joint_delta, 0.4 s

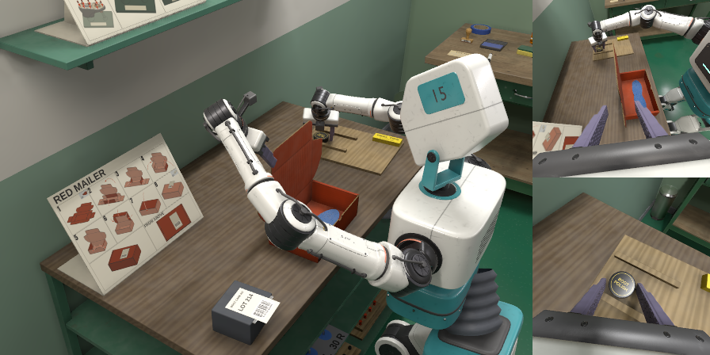R joints 102 31 -120 37 -95 73 -107, 680 -514 30, 23 -48 -85, -91 -42 0, 70. L joints 129 37 -101 60 146 -94 127, 507 150 325, 2 -64 -76, -100 -3 0, 62. Torso joints 198. Base. Camera -224 1209 1106, 47 -69 -55, -83 -56 0

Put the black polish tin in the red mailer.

R500499500500500500500477 B500500500
